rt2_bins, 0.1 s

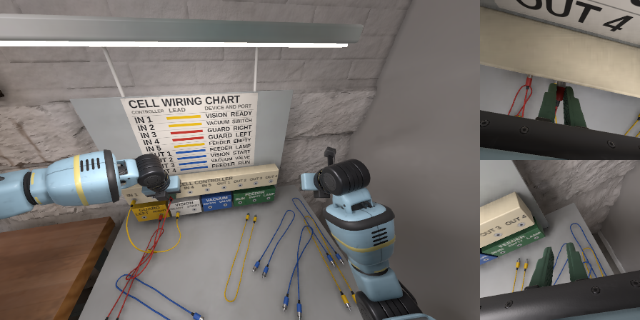R 511 -238 250, 67 -1 -75, -1 -100 0, 21. L 532 270 172, 39 7 -92, 19 -98 0, 12. Base. Head 0 34. Camera 95 0 642, 83 0 -56, 0 -100 0

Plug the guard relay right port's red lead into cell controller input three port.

0 128 128 128 128 128 128 206 128 128 128 128 128 128 255 128 128 128 128 128
